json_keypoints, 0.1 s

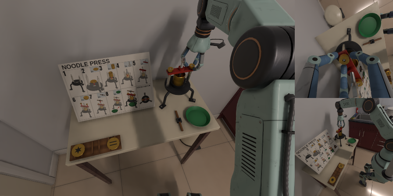R 592 -6 229, 0 0 -100, -73 68 0, 35, tips 0 -25 147, 22 13 146, -22 13 147. Base. Camera 49 210 653, 62 0 -78, 0 -100 0
{"arm": {"points": [592.0, -5.6, 349.4, 612.1, -24.7, 229.4, 571.7, 13.0, 229.4], "thumb": [0.0, -25.4, 146.9], "index": [22.2, 12.8, 146.3], "middle": [-22.4, 13.0, 146.8]}, "base": [0.0, 0.0, 0.000]}

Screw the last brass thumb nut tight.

{"arm": {"points": [592.0, -4.7, 349.4, 608.2, -20.1, 229.4, 575.6, 10.4, 229.4], "thumb": [0.0, -19.6, 146.9], "index": [19.2, 10.8, 147.2], "middle": [-17.6, 10.1, 146.7]}}
